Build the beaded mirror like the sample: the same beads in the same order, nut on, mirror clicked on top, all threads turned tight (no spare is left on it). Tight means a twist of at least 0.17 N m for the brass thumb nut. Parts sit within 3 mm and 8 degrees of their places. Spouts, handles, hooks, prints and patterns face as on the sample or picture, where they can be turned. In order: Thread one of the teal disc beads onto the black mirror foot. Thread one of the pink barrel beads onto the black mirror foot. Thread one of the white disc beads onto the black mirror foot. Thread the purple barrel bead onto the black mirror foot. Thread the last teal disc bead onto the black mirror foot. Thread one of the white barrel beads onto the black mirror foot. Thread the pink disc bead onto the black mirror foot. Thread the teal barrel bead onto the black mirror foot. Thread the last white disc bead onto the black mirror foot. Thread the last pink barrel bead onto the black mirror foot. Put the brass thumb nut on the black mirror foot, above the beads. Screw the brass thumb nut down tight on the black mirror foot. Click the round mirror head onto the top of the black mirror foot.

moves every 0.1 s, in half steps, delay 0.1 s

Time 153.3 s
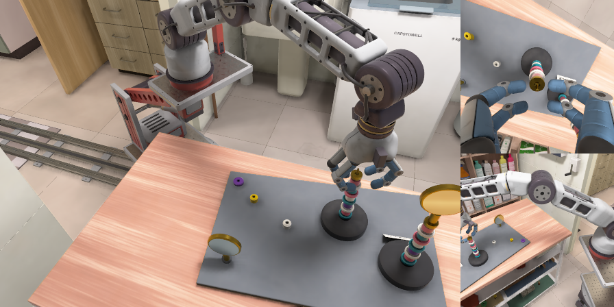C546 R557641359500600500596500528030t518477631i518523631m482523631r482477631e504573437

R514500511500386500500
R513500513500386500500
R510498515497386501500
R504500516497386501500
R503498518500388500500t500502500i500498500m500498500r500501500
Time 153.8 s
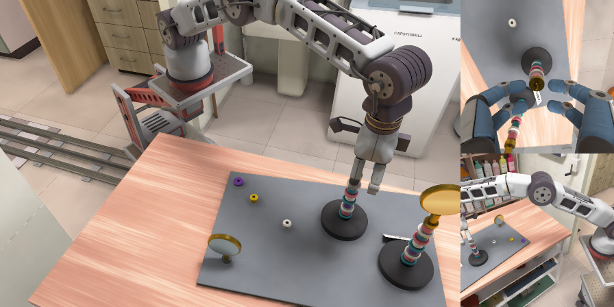C546 R560641362500600500525500597030t518477631i518523631m482523631r482477631e505571439

R501500514500404500500t500505500i500495500m500495500r500505500
R498502511500424500500t500508500i500491500m500492500r500508500
R498500508500454500500t500510500i500489500m500490500r500510500
R499500502500482500500t500500499i500497499m500497499r500502499
Rt500500497i500496496m500498497r500502497
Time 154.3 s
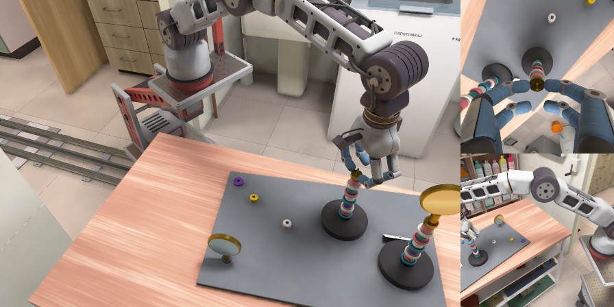C546 R560641365500600500459499591018t518483632i518517632m482514631r482486631e504568440

Rr500500498
R500500500500504500500t500504499i500494498m500496499r500504499
R502500497500526500500
R502500492500552500500t500505499i500493498m500496499r500504499
R501502487500582500500t500506498i500492497m500496499r500504499
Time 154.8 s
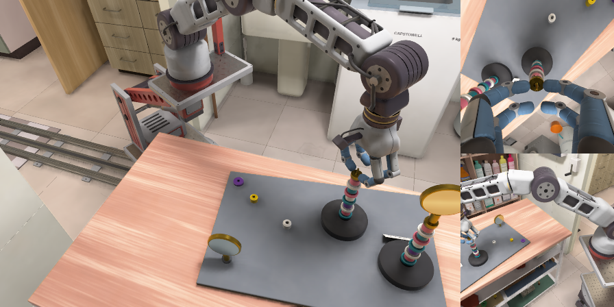C546 R560641365500600500471500596017t518483630i518516631m482511629r482488628e505569440

R500502484500602500500t500507497i500490495m500496498r500504498
R497502482503612499500t500508497i500489495m500496498r500504498
R493502484503614499500
R489504487500614500500t500508496i500487494m500497499r500503499
R487504487500614500500
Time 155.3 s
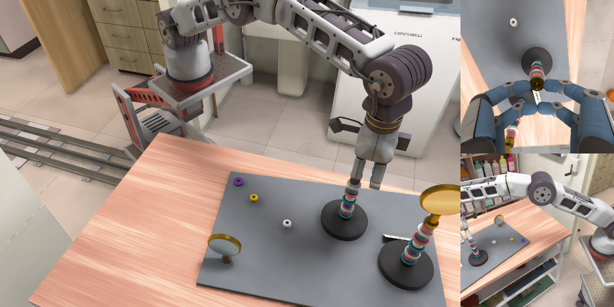C546 R559641360500600500560500580017t518484631i518517631m482507627r482493626e505574437

R485504491503614499500
R483504494503614499500
R482504499500614500500
R483504501500614500500
R484504504502614501500
